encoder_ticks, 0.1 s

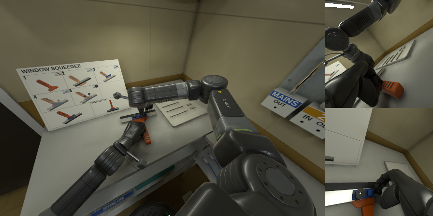R joints 98 49 -100 107 52 -93 110, 531 -281 836, 1 0 -100, 65 -76 1, 18, tips 14 32 124, 24 61 125, 4 68 126, -10 43 55, -22 42 51. L joints 48 8 -70 105 10 -39 32, 420 -219 830, 32 -53 -79, -40 67 -62, 0, tips 21 -44 80, 17 -51 126, 6 -44 74, -10 -40 66, -22 -39 60. Torso joints 208. Base. Head -39 36. Camera 124 -55 1299, 55 -50 -67, -62 -78 8
3161,2601,912,3267,2640,987,3302,18,14,32,124,24,61,125,4,68,126,-10,43,55,-22,42,51,2590,2133,1256,3241,2161,1602,2410,0,21,-44,80,17,-51,126,6,-44,74,-10,-40,66,-22,-39,60,208,0,0,2048,1607,2462

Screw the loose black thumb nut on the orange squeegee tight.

3159,2605,915,3266,2647,979,3310,19,14,31,123,23,62,124,3,69,125,-10,44,55,-22,42,51,2586,2134,1251,3227,2161,1602,2408,0,22,-44,80,18,-45,122,6,-44,75,-10,-40,66,-22,-39,60,207,0,0,2048,1607,2462
